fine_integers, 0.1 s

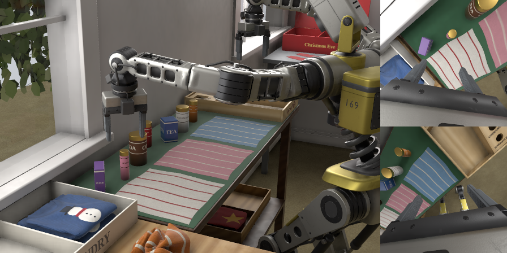R 466 14 272, 0 0 -100, 0 -100 0, 110. L 206 662 174, 10 -3 -99, -25 -97 1, 80. Base. Camera -997 1242 678, 79 -52 -34, -55 -84 1
46561,1383,27170,-31410,-4,-11,11000,20572,66224,17417,30941,-4000,1544,8000,0,0,0

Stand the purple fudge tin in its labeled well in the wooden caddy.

46570,1381,27162,-31415,-3,1,11000,22556,70654,16210,30563,-5597,2252,7000,-2,0,3
